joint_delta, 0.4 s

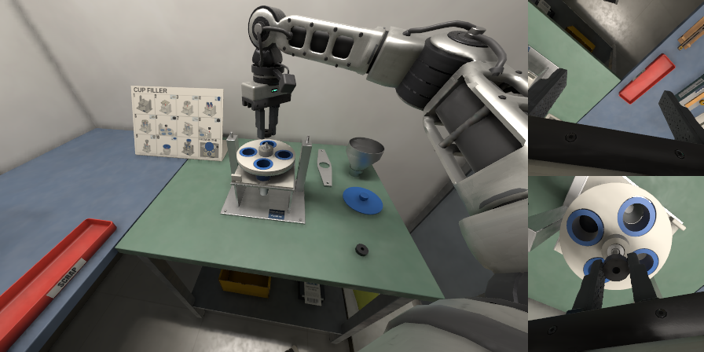R joints 109 35 -95 76 -76 98 -154, 517 -197 249, 0 1 -100, -28 96 1, 28. L joints -14 143 63 94 -32 111 -127, 288 184 475, 0 0 -100, 0 100 0, 110. Torso joints 425. Base. Head -22 40. Camera 119 -31 458, 71 -28 -64, -37 -93 0

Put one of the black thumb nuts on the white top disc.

R483502500503487488465494 B500500500
